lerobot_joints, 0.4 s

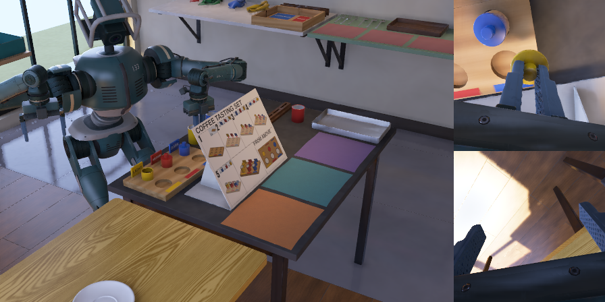R joints 132 88 -98 125 -68 116 -123, 284 -374 214, -1 -1 -100, 25 97 -1, 110. L joints 89 46 -77 115 96 -102 66, 397 173 124, -1 1 -100, 6 100 1, 15. Torso joints 242. Base. Camera 1945 -839 1007, -71 52 -47, 59 80 0
{"right_j1.pos": 131.6, "right_j2.pos": 88.0, "right_j3.pos": -98.5, "right_j4.pos": 125.3, "right_j5.pos": -68.4, "right_j6.pos": 116.2, "right_j7.pos": -123.2, "right_grip.pos": 100, "left_j1.pos": 89.4, "left_j2.pos": 46.1, "left_j3.pos": -76.8, "left_j4.pos": 115.3, "left_j5.pos": 95.5, "left_j6.pos": -102.4, "left_j7.pos": 66.4, "left_grip.pos": 13, "t1.pos": 242.2, "forward.pos": 0.0, "left.pos": 0.0, "turn_left.pos": 0.0}

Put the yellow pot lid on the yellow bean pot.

{"right_j1.pos": 131.8, "right_j2.pos": 88.0, "right_j3.pos": -98.5, "right_j4.pos": 125.1, "right_j5.pos": -68.2, "right_j6.pos": 116.3, "right_j7.pos": -123.2, "right_grip.pos": 100, "left_j1.pos": 90.6, "left_j2.pos": 29.2, "left_j3.pos": -78.6, "left_j4.pos": 105.8, "left_j5.pos": 93.5, "left_j6.pos": -101.6, "left_j7.pos": 73.6, "left_grip.pos": 9, "t1.pos": 240.9, "forward.pos": 0.1, "left.pos": -0.1, "turn_left.pos": 0.0}
